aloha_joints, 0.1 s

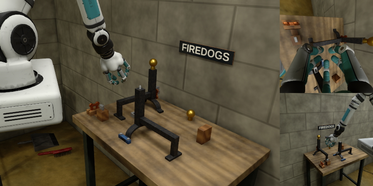R joints -47 28 125 40 -9 46, 453 392 213, 44 33 -84, 74 -66 13, 32, tips 0 -26 146, 22 -8 146, 13 19 146, -13 19 146, -22 -7 146. Torso joints 791. Base. Camera 141 -630 582, 35 86 -38, 93 -36 3
[-0.827, 0.495, 2.188, 0.690, -0.152, 0.805, 0.20, 0.000, -0.026, 0.146, 0.022, -0.008, 0.146, 0.013, 0.019, 0.146, -0.013, 0.019, 0.146, -0.022, -0.007, 0.146, 0.791, 0.000, 0.000, 0.000]

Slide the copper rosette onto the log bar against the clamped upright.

[-0.954, 0.516, 2.233, 0.795, -0.283, 0.789, 0.22, 0.000, -0.026, 0.147, 0.025, -0.009, 0.147, 0.015, 0.021, 0.147, -0.015, 0.021, 0.147, -0.025, -0.008, 0.147, 0.791, 0.000, 0.000, 0.000]
